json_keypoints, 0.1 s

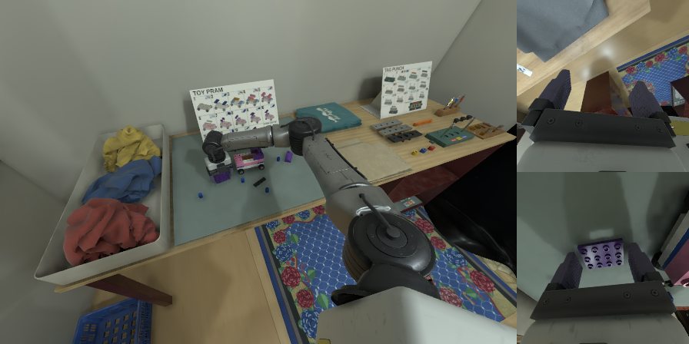R 529 -492 29, 0 0 -100, -65 -76 0, 75. L 366 446 307, 0 0 -100, 0 -100 0, 94. Head -69 47. Camera 189 -74 599, 25 -63 -73, -93 -36 0
{"right": {"points": [529.4, -492.2, 148.6, 559.9, -455.4, 28.7, 498.3, -528.2, 28.6]}, "left": {"points": [365.6, 445.9, 426.8, 365.6, 388.9, 306.8, 365.6, 502.9, 306.8]}, "head": [-1.198, 0.821]}

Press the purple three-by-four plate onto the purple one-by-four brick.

{"right": {"points": [529.4, -492.1, 143.7, 560.0, -455.2, 23.7, 498.3, -528.1, 23.6]}, "left": {"points": [365.7, 445.9, 426.8, 365.7, 388.9, 306.9, 365.6, 502.9, 306.8]}}
